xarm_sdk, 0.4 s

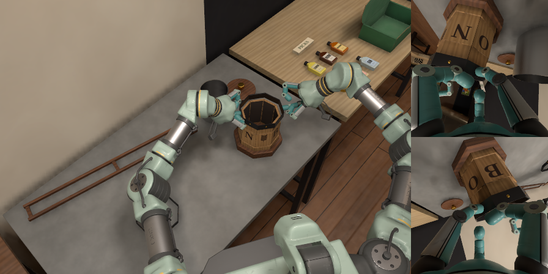R 645 -279 166, 32 58 -75, -9 80 59, 10, tips 0 1 146, 17 9 108, -16 9 108. L 666 -119 168, 28 -64 -71, 37 76 -54, 10, tips 0 -1 146, 17 -9 108, -17 -10 108. Base. Camera -107 185 1131, 59 -14 -80, -27 -96 -3
right.set_servo_cartesian([644.8, -279.4, 166.4, 141.8, 18.3, 172.5])
right.set_gripper_position(59)
right.move_thumb(0.0, 0.7, 146.3)
right.move_index(16.9, 9.2, 108.0)
right.move_middle(-16.4, 9.2, 108.4)
left.set_servo_cartesian([665.7, -118.5, 168.1, -143.1, 26.9, 172.9])
left.set_gripper_position(61)
left.move_thumb(0.0, -0.6, 146.4)
left.move_index(16.8, -9.2, 108.0)
left.move_middle(-16.9, -9.6, 108.2)
base.move(0.0, 0.0, 0.0)

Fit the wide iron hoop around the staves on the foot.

right.set_servo_cartesian([644.6, -274.1, 138.2, 141.3, 18.3, 172.8])
right.set_gripper_position(85)
right.move_thumb(0.0, 6.7, 142.3)
right.move_index(17.0, 9.2, 107.9)
right.move_middle(-16.5, 9.2, 108.3)
left.set_servo_cartesian([663.7, -123.3, 139.5, -142.7, 26.8, 172.8])
left.set_gripper_position(89)
left.move_thumb(0.0, -7.9, 142.1)
left.move_index(16.7, -9.1, 108.1)
left.move_middle(-17.0, -9.6, 108.1)
base.move(0.1, 0.0, 0.0)
